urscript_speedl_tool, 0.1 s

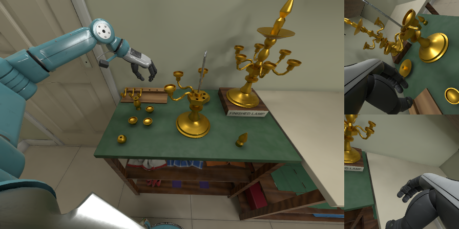R 452 194 100, -9 99 10, 76 0 65, 52, tips 15 13 124, 24 80 125, 6 80 125. L -117 299 515, 3 96 27, -100 4 -5, 18, tips 16 -31 123, 23 -64 125, 6 -65 124. Base. Camera 489, 0 72 69, 100 0 0

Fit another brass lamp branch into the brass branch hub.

speedl(in_tool([0.000, 0.000, 0.000, 0.00, 0.00, 0.00]), a=5) # right
rq_move(116) # right
set_thumb([0.000, 0.000, 0.000]) # right
set_index([0.000, 0.000, 0.000]) # right
set_middle([0.000, 0.000, 0.000]) # right
speedl(in_tool([-0.068, 0.120, 0.195, 0.07, -0.65, 0.19]), a=5) # left
rq_move(193) # left
set_thumb([0.000, 0.000, 0.000]) # left
set_index([0.000, 0.000, 0.000]) # left
set_middle([0.000, 0.000, 0.000]) # left
set_base([0.000, 0.000, 0.00])
